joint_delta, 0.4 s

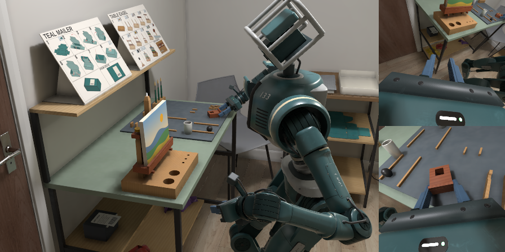R joints 141 131 -115 44 -63 81 -96, 172 -734 27, 86 15 -49, 17 -99 0, 51. L joints -26 40 50 120 -70 90 122, 312 357 167, 44 -76 -48, -87 -50 -1, 32. Torso joints 371. Base. Camera 441 1317 835, -5 -92 -39, -100 6 -3

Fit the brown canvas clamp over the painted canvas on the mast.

R467505527545506495531490 B500500500
